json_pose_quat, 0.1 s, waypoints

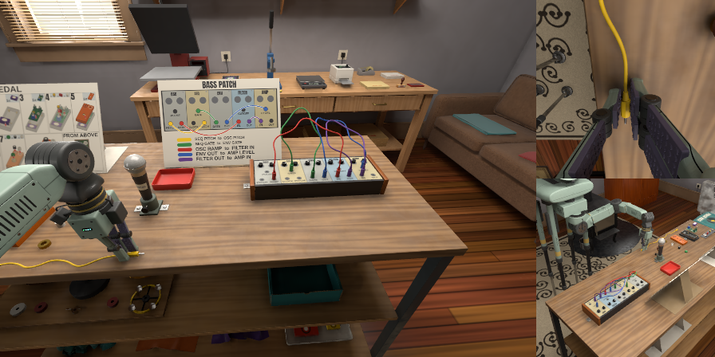R 623 300 869, 0 -8 -100, 100 1 0, 10. Base. Head -4 36. Camera 243 -6 1336, 81 -6 -59, -7 -100 0
{"arm": {"position": [0.623, 0.300, 0.869], "rotation": [0.031, 0.704, 0.709, -0.028], "gripper": 0.010}, "base": [0.000, 0.000, 0.000], "head": [-0.070, 0.628]}

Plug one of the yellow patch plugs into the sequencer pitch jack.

{"arm": {"position": [0.623, 0.299, 0.875], "rotation": [0.030, 0.706, 0.707, -0.030], "gripper": 0.000}, "base": [0.000, 0.000, -0.001], "head": [-0.079, 0.630]}
